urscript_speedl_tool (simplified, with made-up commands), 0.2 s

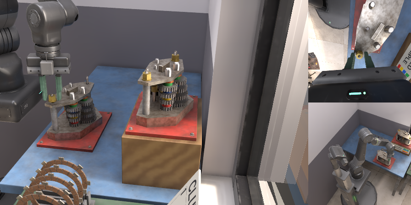R -281 417 888, 0 100 -4, 99 1 12, 28. Base. Camera 566, 1 44 90, 100 -3 0

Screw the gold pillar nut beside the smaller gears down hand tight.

speedl(in_tool([-0.001, 0.000, -0.002, -0.03, 0.14, -0.41]), a=5)
rq_move(224)
set_base([0.000, 0.000, 0.00])
